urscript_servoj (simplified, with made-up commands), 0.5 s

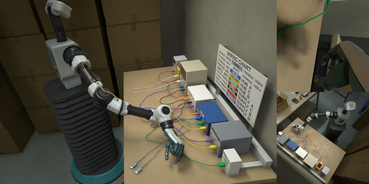R joints -13 68 57 17 -67 45, 150 -852 904, -66 -28 -69, 39 -92 0, 15, tips 16 26 125, 15 68 126, 6 43 74, -10 40 66, -21 39 60. Torso joints 370. Base. Camera -238 -1290 1658, 42 73 -53, 83 -56 -10
servoj([-0.2323, 1.1866, 0.9965, 0.2996, -1.1660, 0.7788])
rq_move(214)
set_thumb([0.016, 0.026, 0.125])
set_index([0.015, 0.068, 0.126])
set_middle([0.006, 0.043, 0.074])
set_ring([-0.010, 0.040, 0.066])
set_little([-0.021, 0.039, 0.060])
set_torso([0.370])
set_base([0.000, 0.000, 0.0000])

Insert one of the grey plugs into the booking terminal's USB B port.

servoj([-0.2739, 1.2089, 1.0368, 0.3215, -1.1850, 0.8116])
set_index([0.015, 0.068, 0.125])
set_middle([0.006, 0.044, 0.074])
set_base([0.013, 0.030, -0.0493])
